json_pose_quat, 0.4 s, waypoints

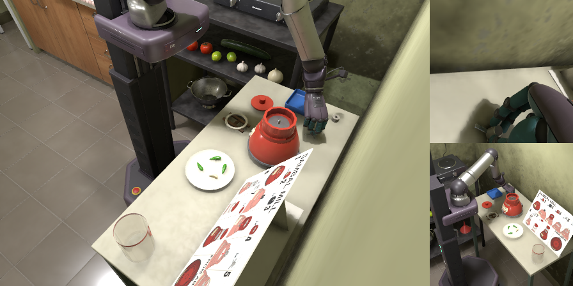R 571 217 25, 0 0 -100, 70 -71 0, 8, tips 15 33 125, 24 56 126, 7 56 125, -10 40 66, -21 39 59. Base. Camera 738 -569 803, -40 51 -77, 79 62 0
{"arm": {"position": [0.571, 0.217, 0.025], "rotation": [0.002, 0.925, 0.381, 0.000], "gripper": 0.008, "thumb": [0.015, 0.033, 0.125], "index": [0.024, 0.056, 0.126], "middle": [0.007, 0.056, 0.125], "ring": [-0.010, 0.040, 0.066], "little": [-0.021, 0.039, 0.059]}, "base": [0.000, 0.000, 0.000]}

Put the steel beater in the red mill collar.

{"arm": {"position": [0.571, 0.217, 0.036], "gripper": 0.000, "thumb": [0.016, 0.048, 0.120], "index": [0.022, 0.048, 0.124], "middle": [0.006, 0.051, 0.122], "ring": [-0.010, 0.040, 0.061], "little": [-0.020, 0.039, 0.056]}}
